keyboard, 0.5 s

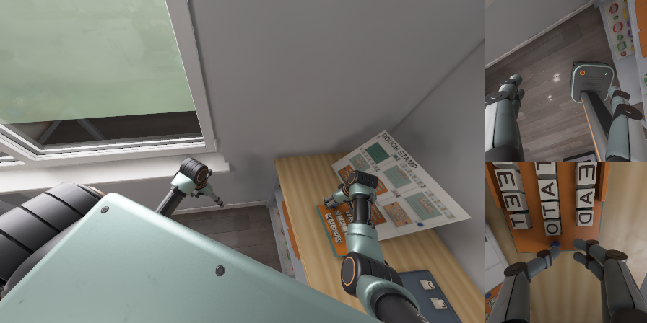R 433 751 284, 0 100 1, -99 0 -11, 20, tips 0 -18 145, 12 18 146, -12 18 146. L -161 690 290, 0 100 0, 92 0 -39, 126, tips 0 75 145, 12 -74 147, -12 -74 147. Base. Camera 804, 0 81 58, 100 0 0

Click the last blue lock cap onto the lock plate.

R> d9 r15 w1 z2 thumb 0 1 0
